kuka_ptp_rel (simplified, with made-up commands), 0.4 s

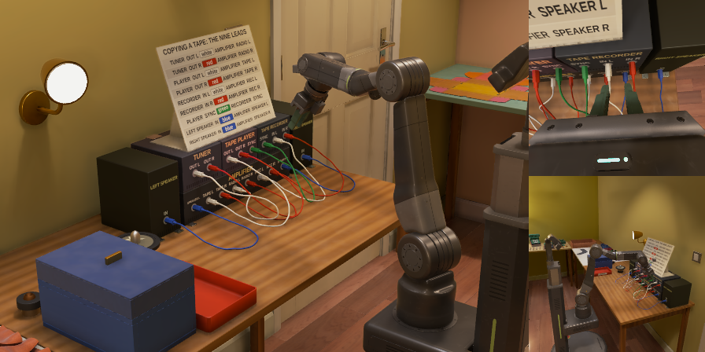R joints 17 23 64 10 63 -20, 622 -207 1000, 52 0 -86, 1 -100 0, 24. Torso joints 242. Base. Camera -775 1728 1738, 58 -74 -35, -79 -62 -1

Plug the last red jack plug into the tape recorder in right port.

PTP_REL {A1 -5.32, A2 -10.61, A3 7.46, A4 -3.37, A5 2.72, A6 6.49}
GRIP(64.4)
